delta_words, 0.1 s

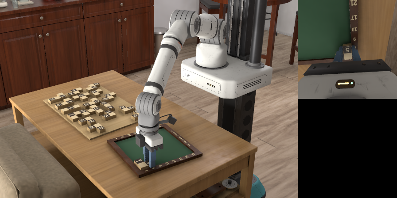R -10 807 1185, 0 100 0, 48 0 -87, 26. Base. Camera 835, -1 43 90, 100 2 0

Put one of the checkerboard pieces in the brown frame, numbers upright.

R right 0 tipaway 0 open 10 B500500500
